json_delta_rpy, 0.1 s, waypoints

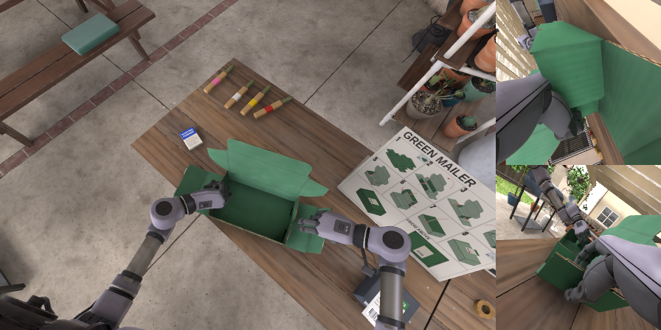R 339 -147 72, 2 39 -92, 4 92 39, 51, tips 15 12 125, 23 78 125, 5 79 125, -11 40 66, -27 38 59. L 405 168 45, 89 -5 -44, 5 100 0, 0, tips 13 -36 109, 21 -49 108, 5 -45 62, -12 -43 56, -28 -40 51. Base. Camera 214 17 811, 35 11 -93, 31 -95 0

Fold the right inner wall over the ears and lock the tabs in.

{"right": {"position": {"x": 0.5, "y": 43.0, "z": 41.6}, "rotation": {"roll": 2.5, "pitch": 0.0, "yaw": 0.0}, "grip": 0.37, "thumb": {"thumb_x": 1.1, "thumb_y": 5.7, "thumb_z": -0.9}, "index": {"index_x": 0.1, "index_y": 0.2, "index_z": 0.0}, "middle": {"middle_x": 0.0, "middle_y": 0.2, "middle_z": 0.0}, "ring": {"ring_x": 0.0, "ring_y": 0.0, "ring_z": -0.4}, "little": {"little_x": 0.0, "little_y": -0.3, "little_z": 0.3}}, "left": {"position": {"x": -1.9, "y": -1.1, "z": -3.9}, "rotation": {"roll": 0.1, "pitch": -1.9, "yaw": -0.6}, "thumb": {"thumb_x": 6.3, "thumb_y": -24.0, "thumb_z": -16.0}, "index": {"index_x": -1.0, "index_y": 18.0, "index_z": -14.8}, "middle": {"middle_x": 0.0, "middle_y": 0.4, "middle_z": 0.2}, "ring": {"ring_x": 0.2, "ring_y": 0.7, "ring_z": 0.7}, "little": {"little_x": 0.5, "little_y": 1.0, "little_z": 1.0}}, "base": {"forward": 0.0, "left": -0.2, "turn_left": 0.0}}
